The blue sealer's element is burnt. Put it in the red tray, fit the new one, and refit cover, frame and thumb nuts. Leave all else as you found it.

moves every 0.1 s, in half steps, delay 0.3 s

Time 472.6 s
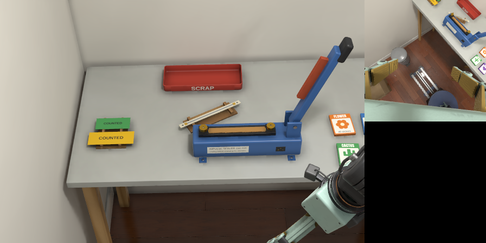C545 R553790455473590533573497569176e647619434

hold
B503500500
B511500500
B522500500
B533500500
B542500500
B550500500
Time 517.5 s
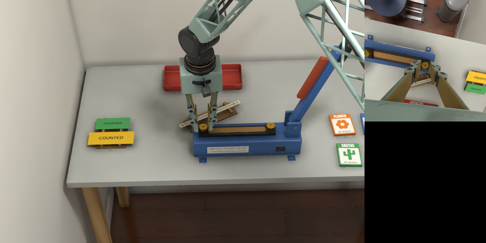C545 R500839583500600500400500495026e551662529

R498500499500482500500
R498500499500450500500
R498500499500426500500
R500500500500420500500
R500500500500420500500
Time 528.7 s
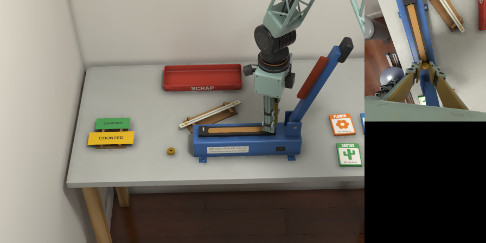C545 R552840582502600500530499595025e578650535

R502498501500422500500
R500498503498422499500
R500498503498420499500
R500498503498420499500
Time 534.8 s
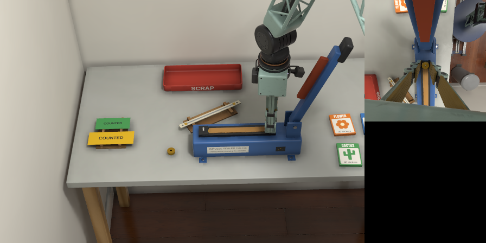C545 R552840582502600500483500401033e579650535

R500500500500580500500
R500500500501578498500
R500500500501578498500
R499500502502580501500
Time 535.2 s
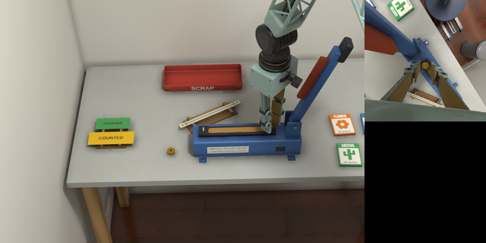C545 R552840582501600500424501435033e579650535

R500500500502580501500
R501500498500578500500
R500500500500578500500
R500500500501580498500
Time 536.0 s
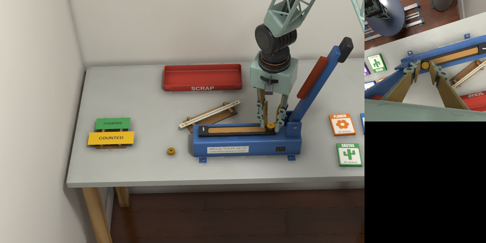C545 R552839582502600500413501549033e579650535

R500500500503580500500
R501500498503578500500
R498500499502578501500
R499500502500580500500
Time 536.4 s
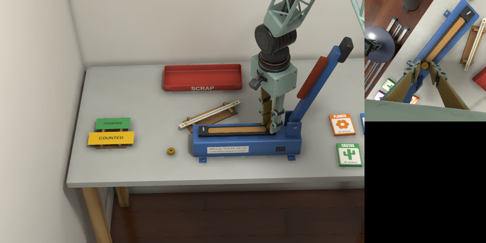C545 R552840582501600500457501590033e579650535

R502500501500580500500
R500500500500578500500
R500500500502578501500
R500500500503578500500
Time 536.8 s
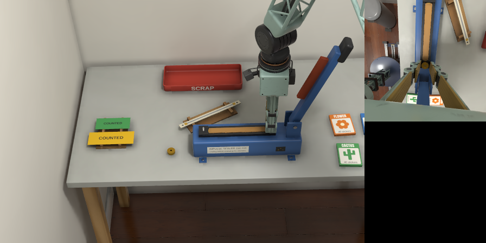C545 R552839582501600500517500599033e579650535

R501500498501554498500
R500500500500522500500
hold
R500500500500500500489
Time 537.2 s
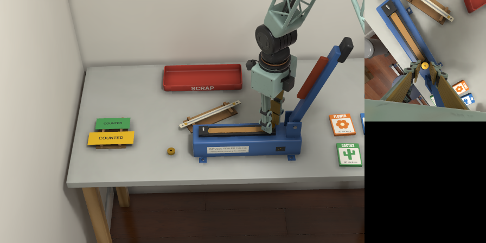C545 R553840582501600500568499573033e579650535

hold
hold
hold
R500500500500498500500
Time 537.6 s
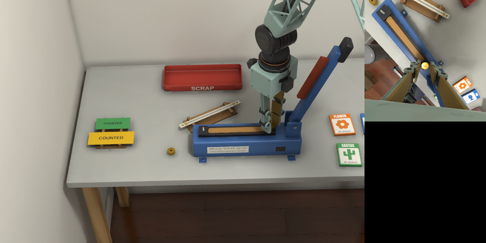C545 R552840582501600500572499570029e579650535

R500500500500474500500
R500500500500442500500
R502500501498424499500
R502500501497422500500
R502500501497422500500
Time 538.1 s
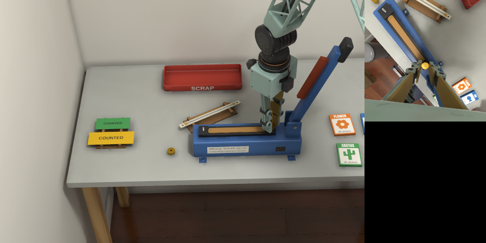C545 R552840582501600500566499575025e579650535

R502500501500420500500
R500500500501420498500
R502500501500420500500
R500500503497422500500
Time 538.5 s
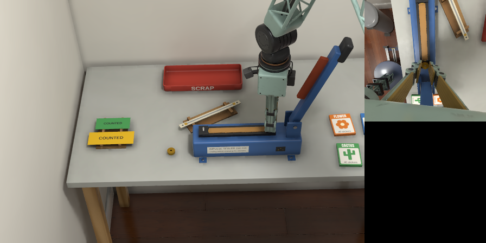C545 R552840582501600499513500599025e579650536

R500500503497422500500
R500500503501422498500
R502500501501422498500
R499500502500422500500
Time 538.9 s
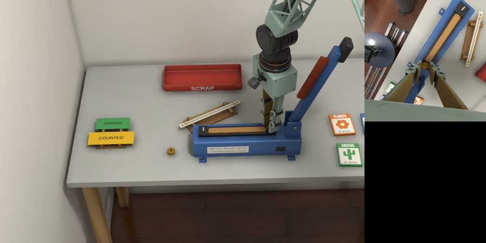C545 R552840582500600499453501588025e579650536

R499500502497420500500
R500500503499420502500
R500500503500422500500
R500500503501422498500
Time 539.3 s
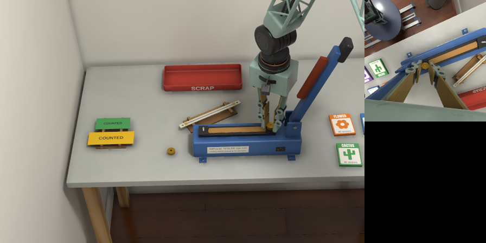C545 R552840582502600500411501545025e579650535

R499500502500422500500
R499500502500422500500
R499500502500420500500
R499500502500420500500
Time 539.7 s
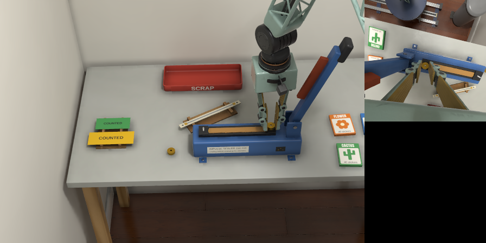C545 R552840582502600500401502485025e579650535

R500500503499422502500
R500500503499422502500
R499500502500422500500
R499498502501422498500
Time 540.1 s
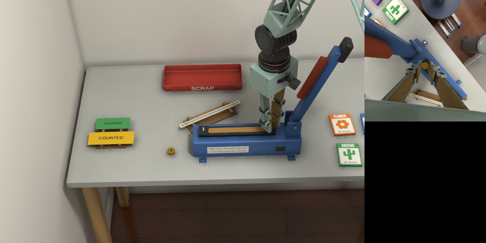C545 R552840582502600500428501431025e579650535

R499498502500422500500
R499500502499420502500
R500500503499420502500
R500498503498422499500
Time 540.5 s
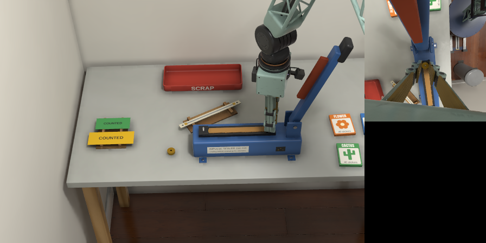C545 R552840582502600500480501402025e579650535

R500498503498422499500
R499500502500420500500
R500500500500422500500
R499500502500422500500
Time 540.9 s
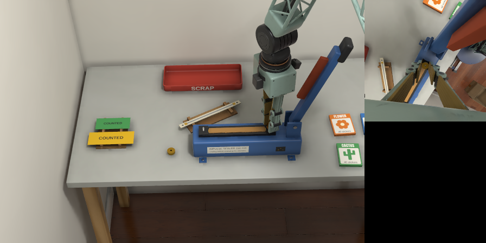C545 R552840582501600500540499408025e579650535

R500500503499422502500
R500500503499422502500
R500500503500422500500
R499500502501420498500
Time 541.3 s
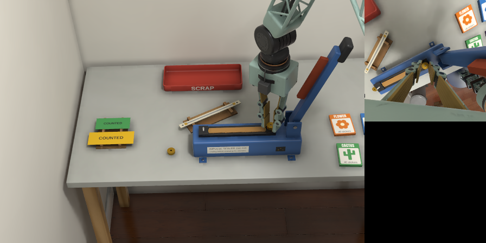C545 R552840582502600500586499448025e579650535

R499500502500424500500
R499500502500454500500
R499500502500484500500
hold
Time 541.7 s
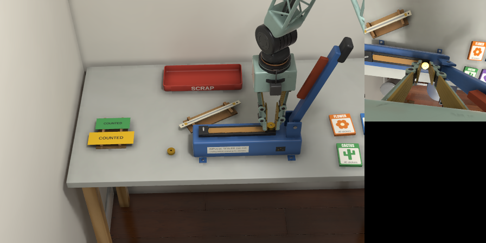C545 R552840582501600500600499508025e579650535

hold
R502500501500502500510
R500500500500502500508
hold
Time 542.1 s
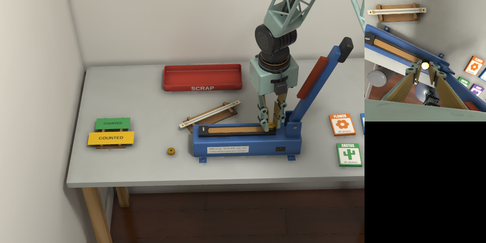C545 R552840582502600500596499529025e579650535

R500500500
R500500500500506500500
R500500500502532501500
R500500500502562501500
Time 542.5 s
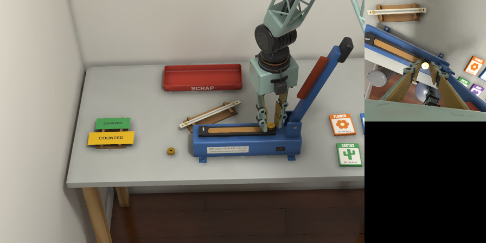C545 R552839582502600500596499529035e579650535

R500500500500578500500
R500500500501580498500
R500500500501580498500
R500500500502580501500
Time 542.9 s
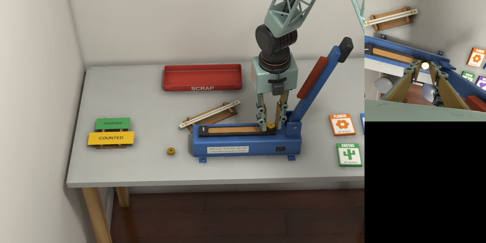C545 R552839582501600500600499505033e579650535

R502500501502578501500
R500500500500578500500
R500500500501580498500
R500500500501580498500
